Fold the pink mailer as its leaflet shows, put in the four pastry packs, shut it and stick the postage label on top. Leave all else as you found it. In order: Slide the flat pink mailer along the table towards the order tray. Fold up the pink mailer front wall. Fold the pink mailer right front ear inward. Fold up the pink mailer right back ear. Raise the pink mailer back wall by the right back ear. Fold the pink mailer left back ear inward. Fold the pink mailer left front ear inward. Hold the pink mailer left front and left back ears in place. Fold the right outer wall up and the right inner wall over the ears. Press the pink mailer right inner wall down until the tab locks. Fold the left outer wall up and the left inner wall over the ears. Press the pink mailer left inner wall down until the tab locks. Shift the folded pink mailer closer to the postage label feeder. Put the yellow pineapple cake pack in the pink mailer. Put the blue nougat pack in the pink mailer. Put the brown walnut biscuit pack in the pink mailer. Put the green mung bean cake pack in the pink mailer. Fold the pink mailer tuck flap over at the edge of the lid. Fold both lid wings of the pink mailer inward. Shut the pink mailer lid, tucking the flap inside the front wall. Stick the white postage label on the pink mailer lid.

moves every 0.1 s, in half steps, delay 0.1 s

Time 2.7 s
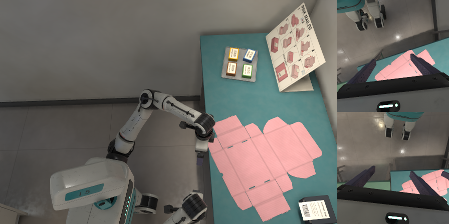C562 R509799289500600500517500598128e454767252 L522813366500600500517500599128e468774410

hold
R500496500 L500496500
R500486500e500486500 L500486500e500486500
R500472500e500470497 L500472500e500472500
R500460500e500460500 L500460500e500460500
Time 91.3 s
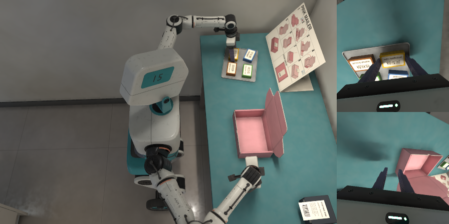C562 R586838353530586541491460591039e511778273 L582860538520598496520500598086e493791536

hold
L500500500500500500497
hold
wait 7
L497472500
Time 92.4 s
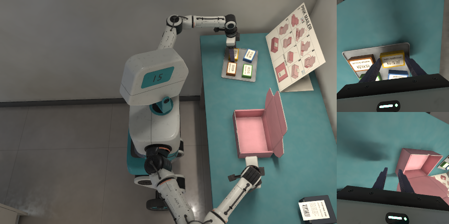C562 R586838353530586541491460591039e511778273 L582860538520598496520500598083e493791536

L493440499
R500500500 L491410489e493478499
L490400472
L495424435500498500500
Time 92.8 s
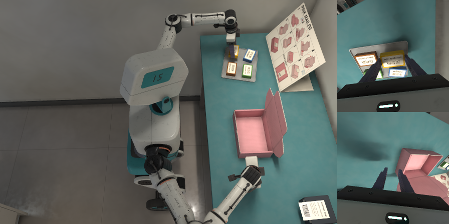C562 R586838353530586541491460591039e511779273 L580843535521598496520500598083e492787536

L499460401500496500500
L501484384500494500500
L502494380499494501500
L501498378499496501500e536486487
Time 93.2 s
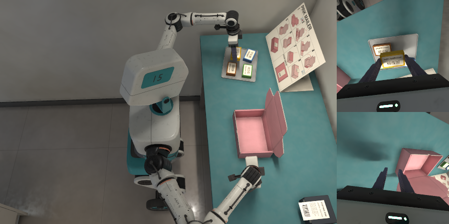C562 R586838353530586541491460591039e511779273 L580838515521598497517499599083e495786535

L501498378499496501500e543480483
L502498380497494500500e551480477
L502498380497494500500
L504496378499496499500
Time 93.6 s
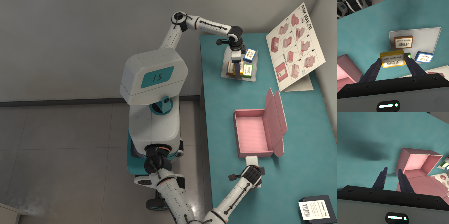C562 R586838353530586541491460591039e512779273 L581837489520598498512500599083e506782530

L504498378500496500500
L505500379499494501500e573478448
L509500381497494500500e573476439
L517498382499496499500e574478429
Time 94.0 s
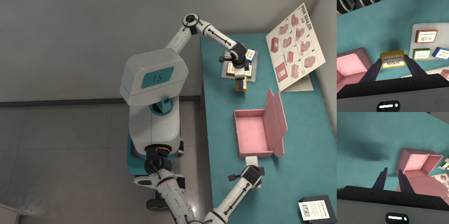C562 R586838353530586541491460591039e512778273 L582837463520598499508500600083e522777519

L522500382500496500500e575480416
L528502381499494499500
L529502383499494499500
L531502384497496500500
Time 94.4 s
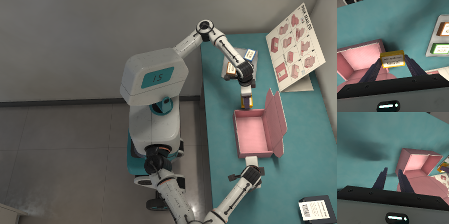C562 R586838353530586541491460591039e512779273 L588837434521598500504499600083e538774500

L531502384499496499500e547494396
L532502383499496499500e538494391
L534502384499496499500e531498384
L532504386499494499500e522508382
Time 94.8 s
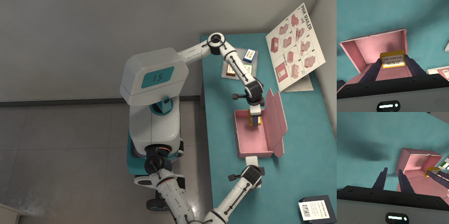C562 R586838353530586541491460591039e512778273 L595838412520598500501500600083e547773475

L530512391e514512382
L522538423499498499500
L514566461
L508578488
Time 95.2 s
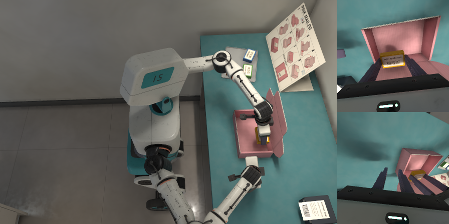C562 R586838353530586541491460591039e511778273 L600844392520598501498500600083e549779456

L503576497
L500562500
L501544501501500499506
L501522501e499506501
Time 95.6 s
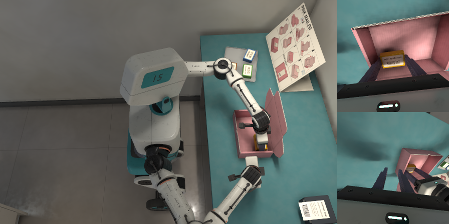C562 R586838353530586541491460591039e511779273 L600859391520598500498500600083e550786456

Le499498501
hold
hold
hold
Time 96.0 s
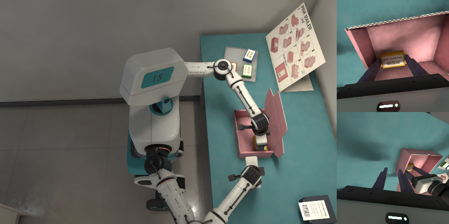C562 R586838353530586541491460591039e511779273 L601860391521598501498500600089e550786456

hold
hold
L497474500
L496444502
L492414503e495452506
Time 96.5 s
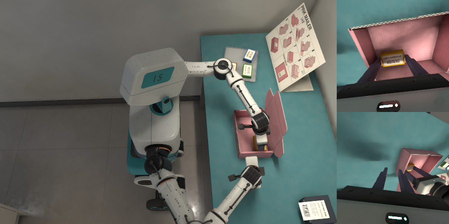C562 R586838353530586541491460591039e511779273 L600854391521598501498500600089e550783456

L489400512499500501503e491444519
L488422549499504501500e492456555
L488458587500508500500
L490482611500512500500
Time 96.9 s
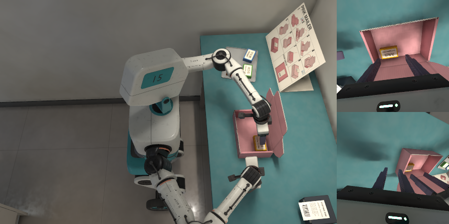C562 R586838353530586541491460591039e511779273 L598838401521598500501500600092e548774468

L490492616501512501500
L490498616501512501500e472500607
L489500615501510501500e463504605
L489498618501510501503e456508601
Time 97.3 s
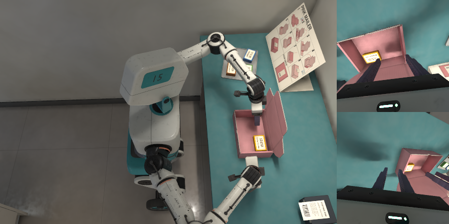C562 R586838353530586541491460591039e511778273 L595837426521598498510500600092e542774492

L490500616501512501500e453508590
L492500615501512501500e448508583
L495500615501510501500
L500502617501510501500
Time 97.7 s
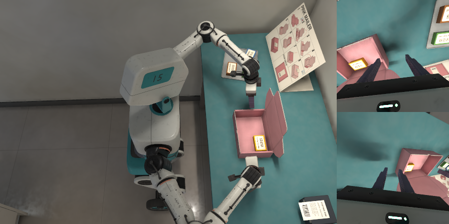C562 R586838353530586541491460591039e511779273 L593837451521598496518500598095e530777511

L505506616501512501500
L510508616500512500500
L516508615500510500500e455512540
L516510615501510501500e460506531
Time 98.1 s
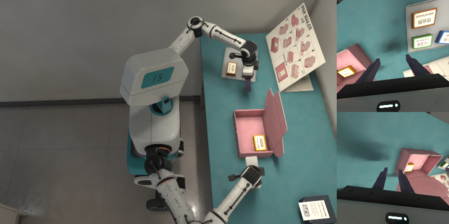C562 R586838353530586541491460591039e511779273 L595838477520598494527501596095e519781522

L517510614501510501500
L520512614501512499500
L520512614501512499500
L519512615503510500500
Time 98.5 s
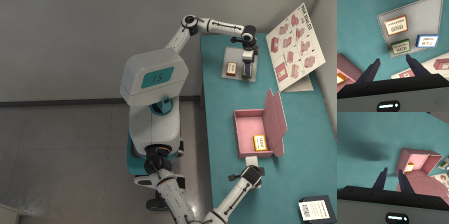C562 R586838353530586541491460591039e511779273 L599841502519598492535501594095e513784527

L520510614501510499500
L520512614501512499500
L518510610503512500500e521496486
L516508591503508500500
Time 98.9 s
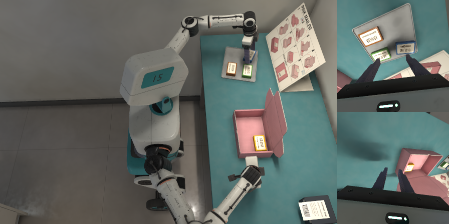C562 R586838353530586541491460591039e511779273 L602843527518598490543501590095e515785525

L514504567501506499500
L506504535
L503502511
hold
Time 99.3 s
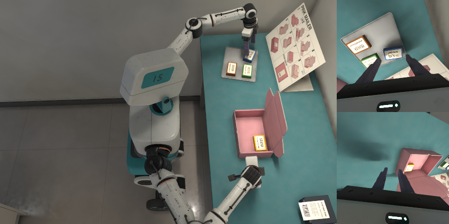C562 R586838353530586541491460591039e511779273 L604844536519598490545501589095e519785523

hold
hold
hold
L501522499
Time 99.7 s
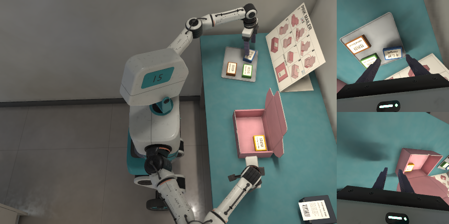C562 R586838353530586541491460591039e511779273 L604844536519598490545500589095e519785523

L504544498
L507556498
L508554497
L506548497
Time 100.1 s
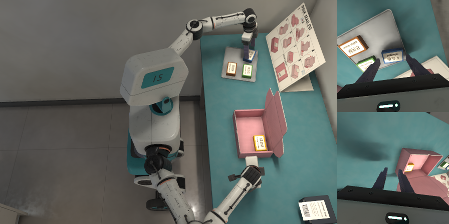C562 R586838353530586541491460591039e511779273 L605856535518598490545500589095e520790523

L503538497
L501522499
hold
hold
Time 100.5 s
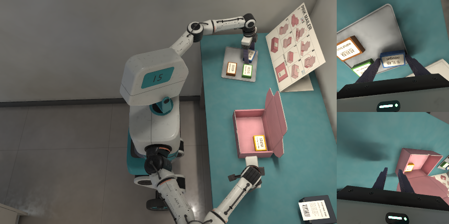C562 R586838353530586541491460591039e511779273 L606860535519598490545500589095e520792522

L499500501500502500497
hold
hold
L500500500
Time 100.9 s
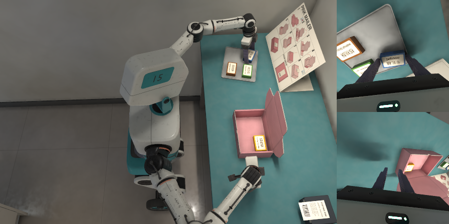C562 R586838353530586541491460591039e511779273 L605860535519598490546500589092e520792522

L500500500500500500497
hold
L500500500500500500497
hold
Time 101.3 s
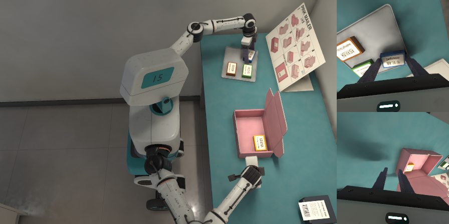C562 R586838353530586541491460591039e511779273 L605860535519598490546500589086e520792522

L500500500500500500497
hold
L500500500500500500497
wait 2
L499472501
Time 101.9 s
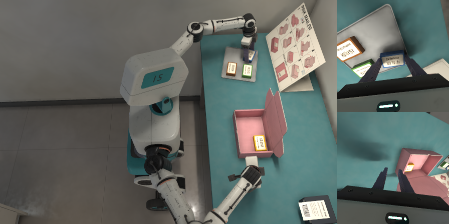C562 R586838353530586541491460591039e511779273 L605860535519598490546500589083e520792522

L494442500
L491412492e489460506
L488400475500498500500
L483422438500492500500
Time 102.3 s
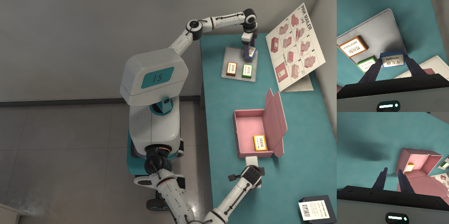C562 R586838353530586541491460591039e511779273 L604843533519598490545500589083e518785524

L482458404500486500500
L481482388500486500500
L480494383499486501500e490490505
L481498382499486501500
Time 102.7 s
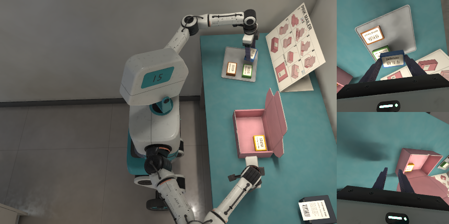C562 R586838353530586541491460591039e512779273 L600837514520598493537499593083e513783527

L481498379499486501500
L481498379499486501500
L481498382497486500500
L481498382497488500500e533484473
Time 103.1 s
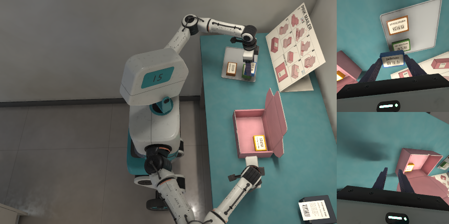C562 R586838353530586541491460591039e512779273 L596837485521598495525499597083e517781524

L484498382499488501500
L488498380499486501500
L493500381497486500500
L500502383497486500500e556484437
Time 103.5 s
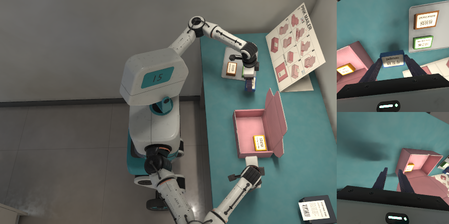C562 R586838353530586541491460591039e512779273 L594837462520598497517499599083e527778514

L508502382500486500500e561480420
L517502382500486500500e559482410
L519504382499486499500
L520506385499486499500
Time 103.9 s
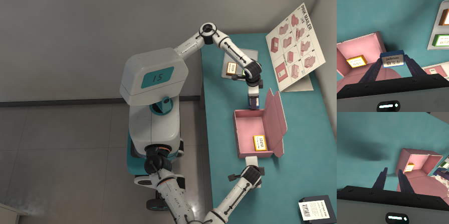C562 R586838353530586541491460591039e512779273 L596837436520598499506499600083e540774495

L518514392499488499500
L514542423499492499500
L508568461499496499500e517528464
L504580487e508532491
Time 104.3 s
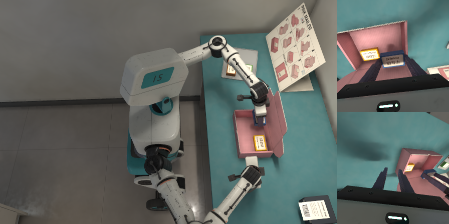C562 R586838353530586541491460591039e511779273 L599844416521598501498499600083e547778480

L501574499
L500560500
L500544500500500500505
L500522500
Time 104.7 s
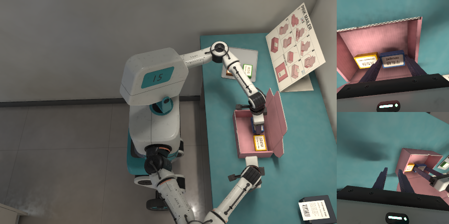C562 R586838353530586541491460591039e511779273 L600859416521598501498500600083e548784480

hold
hold
hold
hold
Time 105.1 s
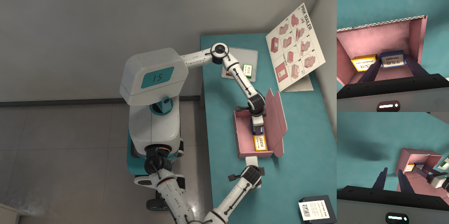C562 R586838353530586541491460591039e511779273 L600860416521598501498500600088e548785480

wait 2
L497472500
L493440502
L490408505e489452512
L484398515499500501504e485446519
